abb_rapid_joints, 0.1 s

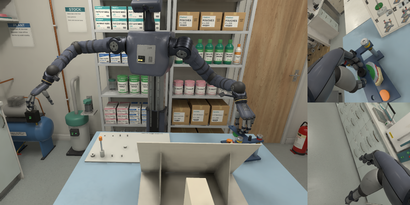R joints -5 86 -17 101 -131 43 -123, 475 -541 185, 0 0 -100, 91 -42 0, 96, tips 15 -12 123, 21 106 124, 4 106 125, -13 107 122, -28 104 102. L joints -42 31 51 111 48 -61 4, 264 591 134, -1 -1 -100, -88 -48 2, 31, tips 15 -24 124, 24 -70 125, 6 -70 125, -10 -40 66, -22 -39 60. Torso joints 921. Base. Camera 1217 436 615, -88 -30 -37, -33 94 1
T_ROB_R: MoveAbsJ [-4.6,86.1,-17.2,100.7,-130.9,43.4,-123.5], vmax, fine, tool0;
T_ROB_R: g_MoveTo 96.0;
T_ROB_R: Set_thumb [15.0,-12.0,123.1];
T_ROB_R: Set_index [21.1,105.7,124.2];
T_ROB_R: Set_middle [4.0,106.2,125.3];
T_ROB_R: Set_ring [-12.5,106.7,121.6];
T_ROB_R: Set_little [-28.2,104.4,102.2];
T_ROB_L: MoveAbsJ [-41.7,30.8,50.8,111.4,47.9,-60.7,3.5], vmax, fine, tool0;
T_ROB_L: g_MoveTo 31.2;
T_ROB_L: Set_thumb [14.8,-23.6,124.2];
T_ROB_L: Set_index [23.7,-69.7,125.3];
T_ROB_L: Set_middle [6.0,-69.8,124.8];
T_ROB_L: Set_ring [-9.9,-40.0,65.8];
T_ROB_L: Set_little [-21.6,-39.4,59.5];
Set_torso [920.6];
Set_base [0.0,0.0,0.0];

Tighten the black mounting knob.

T_ROB_R: MoveAbsJ [-4.4,86.0,-17.1,100.7,-130.8,43.6,-123.7], vmax, fine, tool0;
T_ROB_R: Set_thumb [14.9,-11.9,123.1];
T_ROB_L: MoveAbsJ [-32.2,25.1,46.9,116.6,22.8,-73.4,30.4], vmax, fine, tool0;
T_ROB_L: Set_thumb [14.9,-24.3,124.3];
T_ROB_L: Set_index [23.3,-69.2,125.2];
T_ROB_L: Set_middle [6.0,-69.4,124.8];
T_ROB_L: Set_ring [-10.0,-39.9,65.8];
T_ROB_L: Set_little [-21.4,-39.5,59.6];
